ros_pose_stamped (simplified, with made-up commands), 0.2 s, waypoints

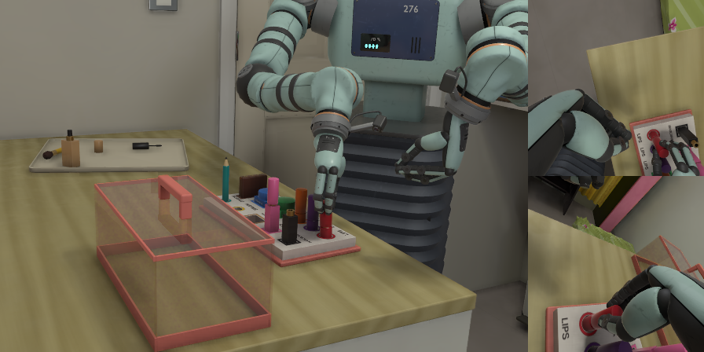R 602 3 876, 1 2 -100, 100 7 1, 10, tips 14 29 104, 15 51 105, 2 51 104. L 621 117 957, -9 -88 -47, -4 -47 88, 0, tips 10 -34 103, 18 -39 104, 3 -42 105. Base. Camera 1553 234 1195, -91 -33 -27, -35 94 4
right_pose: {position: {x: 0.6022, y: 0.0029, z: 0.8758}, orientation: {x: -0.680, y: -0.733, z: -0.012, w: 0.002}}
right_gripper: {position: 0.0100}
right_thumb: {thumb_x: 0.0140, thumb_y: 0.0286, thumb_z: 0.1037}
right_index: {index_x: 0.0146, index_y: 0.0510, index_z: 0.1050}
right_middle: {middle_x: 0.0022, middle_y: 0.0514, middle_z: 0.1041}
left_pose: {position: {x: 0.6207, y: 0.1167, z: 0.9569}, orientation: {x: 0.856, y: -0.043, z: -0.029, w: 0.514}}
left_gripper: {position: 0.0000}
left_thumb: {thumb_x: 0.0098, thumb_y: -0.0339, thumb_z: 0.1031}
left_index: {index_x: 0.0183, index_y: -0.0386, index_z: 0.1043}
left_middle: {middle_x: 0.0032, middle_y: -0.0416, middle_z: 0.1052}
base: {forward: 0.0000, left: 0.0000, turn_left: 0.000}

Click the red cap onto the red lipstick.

right_pose: {position: {x: 0.6021, y: 0.0025, z: 0.8672}, orientation: {x: -0.681, y: -0.733, z: -0.011, w: 0.003}}
right_gripper: {position: 0.0003}
right_thumb: {thumb_x: 0.0173, thumb_y: 0.0610, thumb_z: 0.0860}
right_index: {index_x: 0.0163, index_y: 0.0321, index_z: 0.0971}
right_middle: {middle_x: 0.0041, middle_y: 0.0354, middle_z: 0.0957}
left_pose: {position: {x: 0.6210, y: 0.1167, z: 0.9567}, orientation: {x: 0.856, y: -0.043, z: -0.030, w: 0.514}}
left_thumb: {thumb_x: 0.0109, thumb_y: -0.0359, thumb_z: 0.1025}
left_index: {index_x: 0.0189, index_y: -0.0405, index_z: 0.1042}
left_middle: {middle_x: 0.0034, middle_y: -0.0408, middle_z: 0.1044}
base: {forward: 0.0002, left: 0.0000, turn_left: 0.000}
